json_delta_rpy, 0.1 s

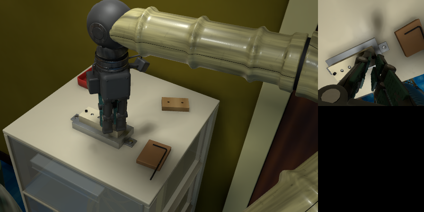R 487 4 935, 0 0 -100, -66 -75 0, 13. Camera 15 -325 1446, 71 33 -63, 47 -88 7

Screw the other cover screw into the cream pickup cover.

{"arm": {"position": {"x": -1.0, "y": -2.6, "z": 0.0}, "rotation": {"roll": 0.1, "pitch": 0.0, "yaw": 11.4}}}
